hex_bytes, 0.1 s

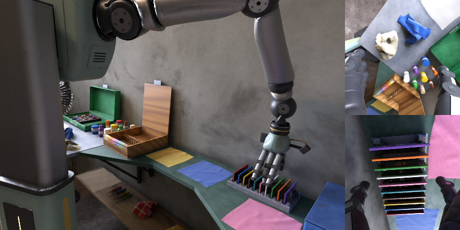R 357 369 690, 0 100 0, -71 0 -71, 123, tips 0 -71 145, 23 102 129, 0 69 147, -23 102 129. L -600 151 1177, 0 100 -1, 8 1 100, 126, tips 0 76 145, 23 -74 147, 0 -74 147, -23 -74 147. Base. Camera 454, 1 24 97, 100 -2 0

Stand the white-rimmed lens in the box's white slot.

806800852800800800067800800800800800800800800800800800800800800800800800800000800800800800800800800800800800800800800800800
